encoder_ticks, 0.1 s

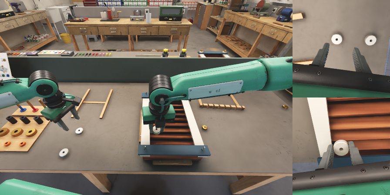R joints 104 16 -101 117 -82 77 -98, 422 23 109, 1 1 -100, 29 -96 0, 33. L joints 115 85 -115 131 92 -88 -55, 398 399 100, 0 -1 -100, -98 18 0, 53. Torso joints 604. Base. Head 10 42. Camera 137 17 542, 73 13 -67, 17 -99 0
3232,2229,896,3376,1115,2928,934,33,3360,3019,735,3536,3094,1045,1421,53,604,0,0,2048,2161,2526

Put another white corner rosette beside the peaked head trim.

3262,2344,885,3451,1130,2934,990,1,3361,3019,736,3536,3095,1044,1421,53,604,0,0,2048,2161,2527
